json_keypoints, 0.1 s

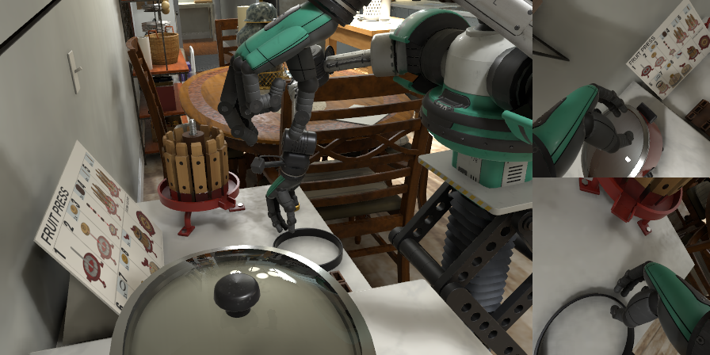R 407 -118 36, -12 32 -94, 33 -88 -34, 22, tips 15 29 124, 23 65 126, 6 66 126, -10 40 66, -21 39 59. L 537 313 428, -1 -1 -100, -96 27 0, 33, tips 15 -22 124, 23 -71 126, 6 -71 125, -10 -40 66, -22 -39 59. Base. Camera 649 781 591, -20 -89 -42, -97 23 -3
{"right": {"points": [422.1, -156.0, 148.5, 400.1, -99.6, 42.8, 414.1, -136.6, 28.5], "thumb": [14.8, 28.6, 124.4], "index": [23.4, 65.3, 125.9], "middle": [6.1, 66.0, 125.6], "ring": [-9.8, 40.1, 65.9], "little": [-21.2, 39.0, 59.2]}, "left": {"points": [537.3, 313.4, 548.4, 510.8, 319.6, 428.5, 562.2, 305.5, 428.3], "thumb": [15.1, -22.5, 124.3], "index": [23.4, -70.9, 125.6], "middle": [6.2, -70.8, 125.4], "ring": [-9.8, -40.1, 65.7], "little": [-21.7, -39.2, 59.2]}, "base": [0.0, 0.0, 0.000]}

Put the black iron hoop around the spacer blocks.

{"right": {"points": [421.9, -157.1, 134.4, 399.9, -100.6, 28.7, 414.1, -137.8, 14.3], "thumb": [14.9, 28.6, 124.4], "index": [24.0, 65.7, 126.2], "middle": [5.7, 66.7, 125.8], "ring": [-9.9, 40.2, 66.1], "little": [-21.1, 39.3, 58.9]}, "left": {"points": [537.4, 313.2, 548.4, 510.8, 319.5, 428.5, 562.5, 305.3, 428.3], "thumb": [15.2, -22.5, 124.3], "ring": [-9.9, -40.0, 65.3], "little": [-21.5, -39.1, 59.3]}, "base": [-0.1, -0.1, 0.000]}
